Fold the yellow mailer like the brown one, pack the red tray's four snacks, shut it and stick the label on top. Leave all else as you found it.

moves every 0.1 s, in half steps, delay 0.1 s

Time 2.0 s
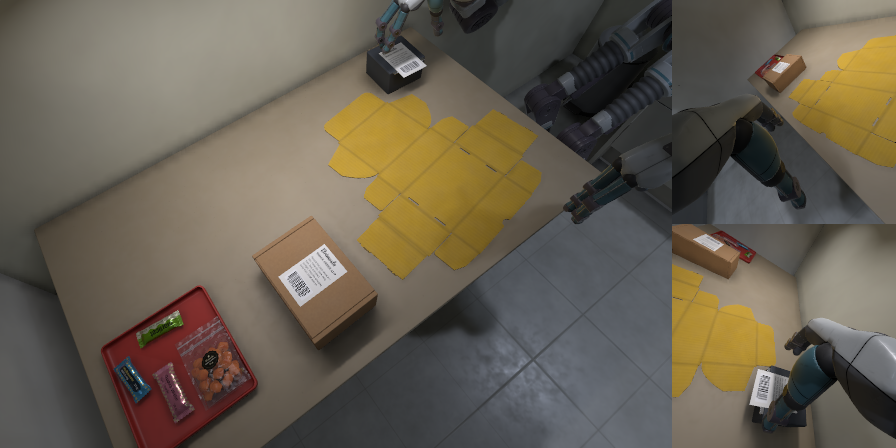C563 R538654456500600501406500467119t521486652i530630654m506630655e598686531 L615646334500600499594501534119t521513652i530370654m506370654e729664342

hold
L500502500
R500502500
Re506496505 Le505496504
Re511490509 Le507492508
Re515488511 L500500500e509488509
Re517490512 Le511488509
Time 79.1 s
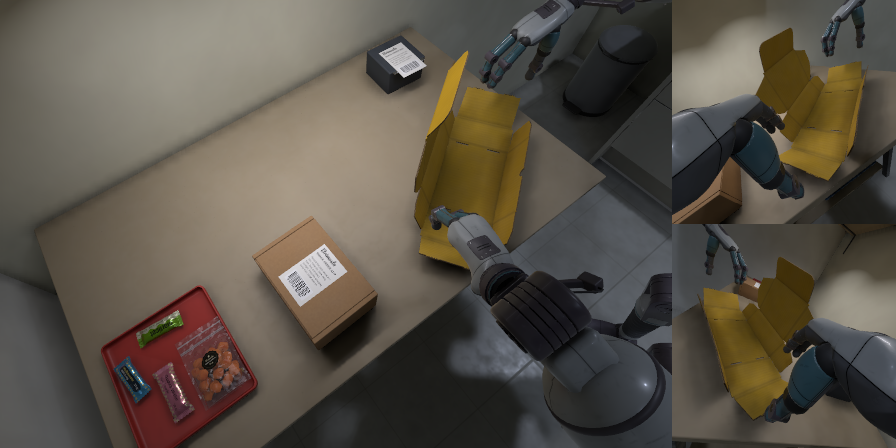C563 R596662427484597481406479473097t522501653i530618654m506621654e740624460 L549664317505597524546520414098t522500653i530384655m505379655e635660212

R475496449484548493500t500510500i500490500m500489500 L466514517505468480500t500490500i500510500m500511500
R475498449484548493500t500511500i500489500m500489500 L466514517506468481500t500490500i500510500m500511500
R473498448484548493500t500511500i500489500m500489500 L467514516507466479500t500489500i500510500m500511500
R473500448484546493500t500510500i500489500m500489500 L468516516505466478500t500490500i500511500m500511500
R474502446485542495500t500509500i500489500m500489500 L467516516505468480500t500491500i500511500m500511500
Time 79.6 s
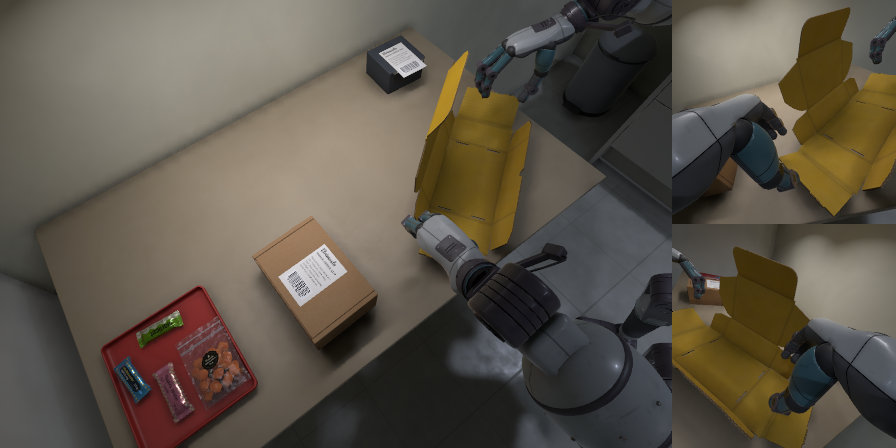C563 R589661414481595473403485518064t521517653i530601655m506603654e734632455 L541667322515593533573512432065t521484654i530400655m506397655e633662220

R471518443488532497500t500508500i500489500m500489500 L468516518505468480500t500492500i500505500m500511500
R468536435493522497500t500508500i500489500m500489500 L468516516505468480500t500499500i500505500m500505500
R464554429t500509500i500494500m500489500 L474520523504470482500t500498500m500505500
R465566431t500508500i500495500m500495500 L481530531504474486500t500502500i500501500m500501500
R476582452t500503500i500496500m500495500 L499550550502484490500t500494499i500504499m500503499
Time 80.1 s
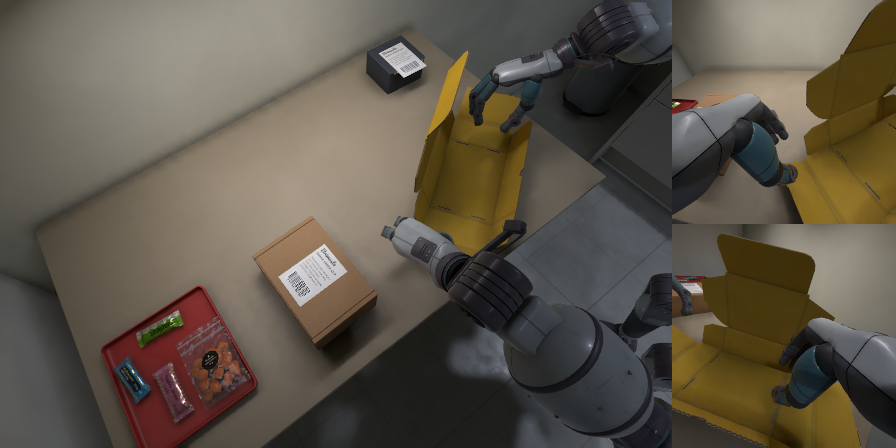C563 R581670398479593471407490535038t521529653i530587655m506587654e725644446 L534671327521589541588501453050t521478654i530408655m506407655e632663228

R489590475t500499500i500499500m500499500 L515562564502492496500t500499500i500501500m500501500
R499580493t500504498i500496499m500497499e511526481 L527558572t500499500i500501500
R500558500t500501500i500499500m500499500e511516490 L528542563t500494499i500504499m500502500
R500540500t500503500i500498500m500499500e508512493 L519522540t500498500i500499500m500501500
R500534500t500506499i500497499m500498499e506512492 L509510515i500499500
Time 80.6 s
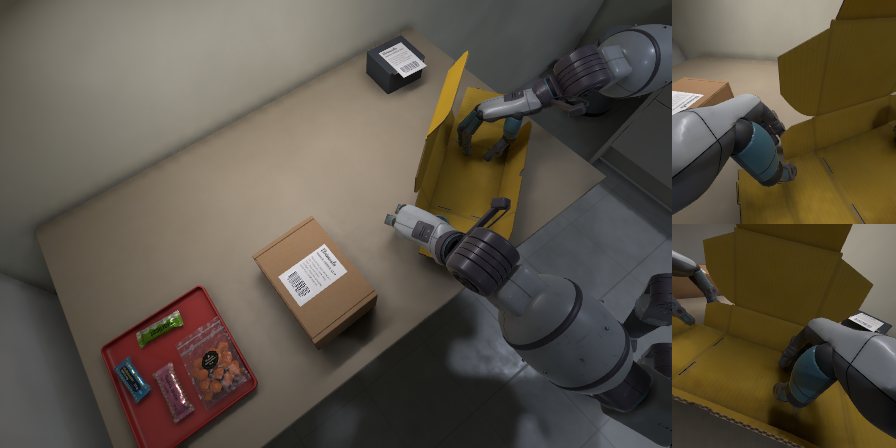C563 R579688394478593471407489534030t522533653i530583654m506584654e724654439 L539684343522588543591499458041t521473653i530412654m506410654e637669239

R500530500500502500500t500507499i500495499e505510494
R498530499m500497500 Lt500501500
hold
hold
Rt499502500i500501500 L496502500
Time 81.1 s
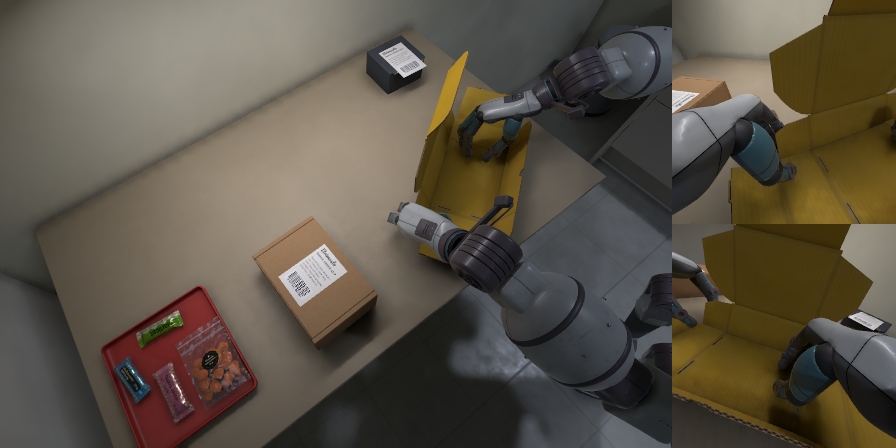C563 R579689394478593471407489535023t523537652i530578653m506582653e724654439 L539684343521588543591499458044t521475653i530410654m506410654e637670239

Rt498500500i500502500m500501501
Rt498499501i500503501 L494502499
Rt498498501
Rt498497501i500502501 L493502501
Rt498496501
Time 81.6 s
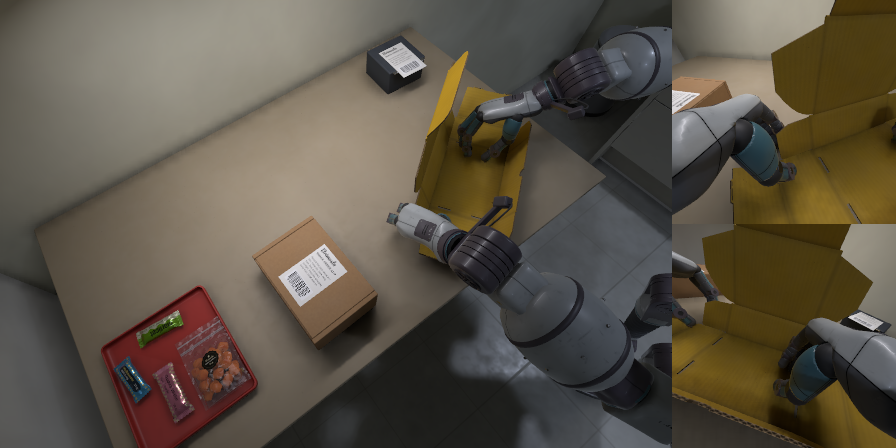C563 R579689394478593471407488535023t524538652i530582654m506582653e724654439 L539684343521588543591499458044t521475653i530410654m506410654e637670239

Ri500501500m499502502
Rt498496501
R499526497499500497500 L511504494496500500500
Rt498496501 L539506483491500505500
R499526497498498495500 L562506480488502508500
R499524497498498495500t498496501 L574500492484502510500
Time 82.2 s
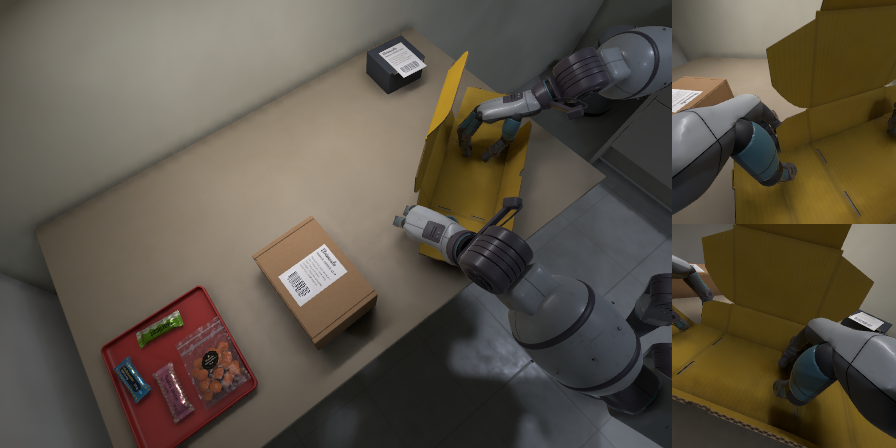C563 R579689394479593471407489534024t523537652i530583654m506581652e723654439 L546685340518590539591500458045t521475653i530408655m506410654e641672234

L571492513483496508500
R501524498497500497500m500503502 L567488535485486504500
L556488552488474503500
L545494560493462506500
L534500566499456508500i501502500
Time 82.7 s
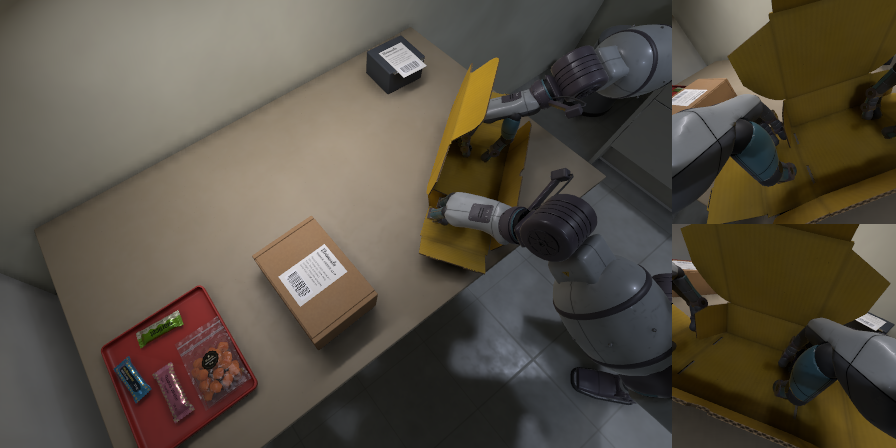C563 R578689394480594471406491534024t523537652i530583654m506581652e722653439 L562683347507595531597501474045t521475653i529408655m506410654e649678240

L524508568503454512500i501502500e535522564
L512514565507454514500i501502500e510506540
L501518560509458515500e491494524
L491518553508468512500e475486521
L481512546506482507500e464478517
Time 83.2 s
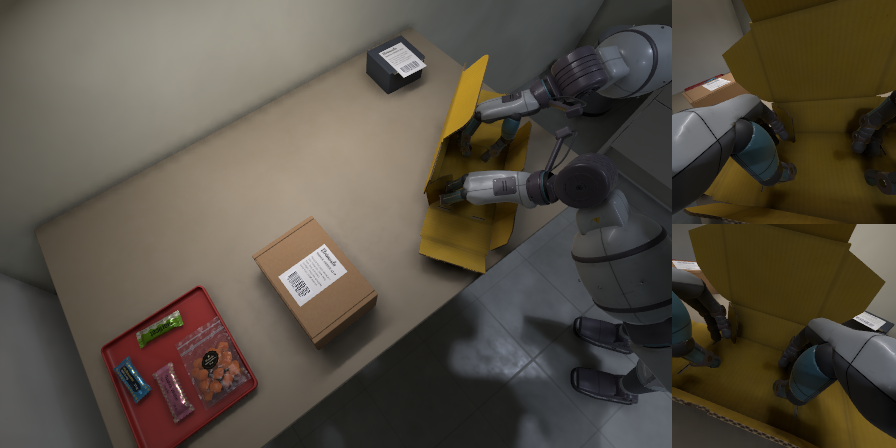C563 R578689394480594471406491534024t523537652i530583654m506581652e722653439 L564685363483592535598513512044t521475653i530410655m506410654e651680251

L481510533504492502500e466480511
L486506516502496501500e480488504
L496504505i500499500
hold
Li499498500
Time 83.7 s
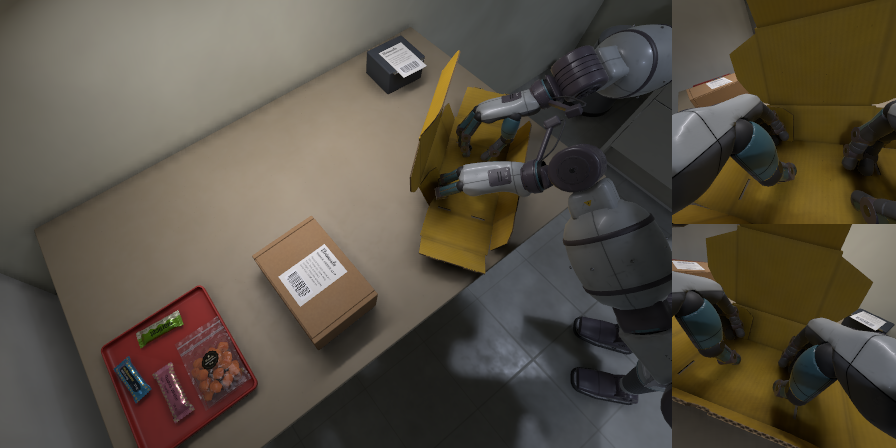C563 R578689394480594471406491534024t523537652i530583654m506581652e722653439 L562685367480591536598514517044t521475653i530411655m506410654e647677252

hold
Li499498500
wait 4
Li501499500
hold
hold
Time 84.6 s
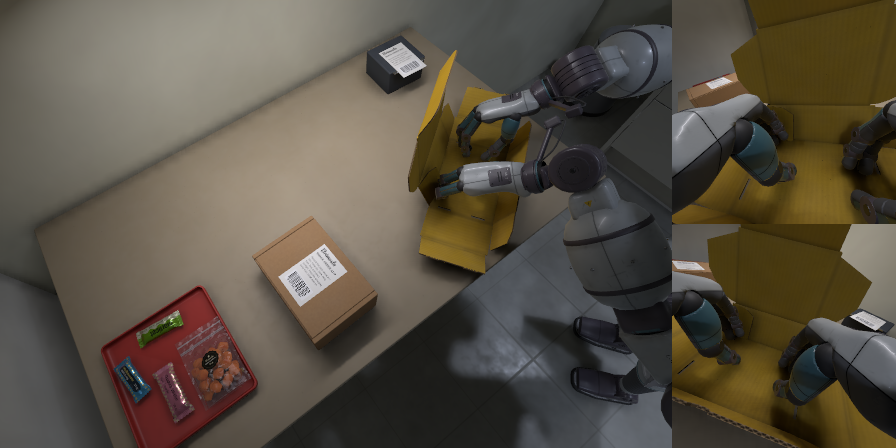C563 R578689394480593471406491534024t523537652i530583654m506581652e722653439 L562686367481591536598514516045t521475653i530409654m506410654e647677252

Li500499501
hold
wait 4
L497504503i500499499
hold
L498504504i500500499
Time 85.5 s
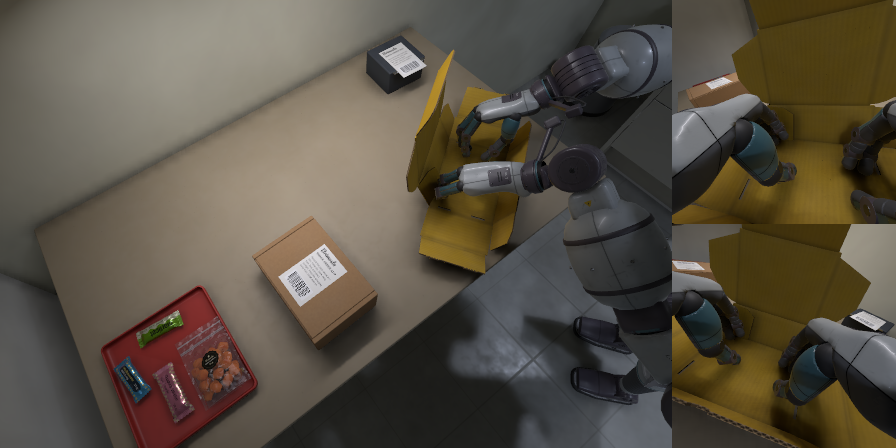C563 R578689394480593471406491534024t523537652i530583654m506581652e723653439 L562686367481591536598514516045t521475653i530409655m506410654e647677252

hold
hold
L497504501i500500501
L503500488497506497500
L511496466494516493500
